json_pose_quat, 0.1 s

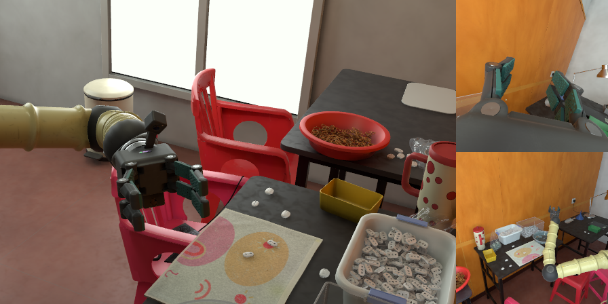R 516 -784 357, -2 -99 15, -100 1 -8, 73. Camera 319 -1402 764, 36 82 -45, 93 -37 7
{"arm": {"position": [0.516, -0.784, 0.357], "rotation": [0.521, 0.438, -0.484, 0.550], "gripper": 0.073}}

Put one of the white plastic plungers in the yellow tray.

{"arm": {"position": [0.544, -0.803, 0.320], "rotation": [0.517, 0.423, -0.511, 0.541]}}
